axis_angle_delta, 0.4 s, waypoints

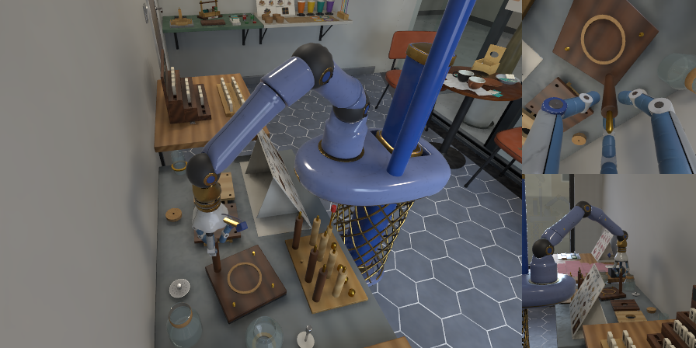R 534 277 159, 0 0 -100, 93 36 -1, 30, tips 0 -23 146, 20 11 146, -20 11 147. Base. Camera 522 784 815, -17 -75 -64, -98 20 2

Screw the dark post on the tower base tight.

position: 0.0 0.0 0.0; rotation: 0.00 0.01 1.00 54.9; gripper: 3.0; thumb: 0.0 0.0 0.0; index: 0.0 0.0 0.0; middle: 0.0 0.0 0.0
base: 0.0 0.0 0.0
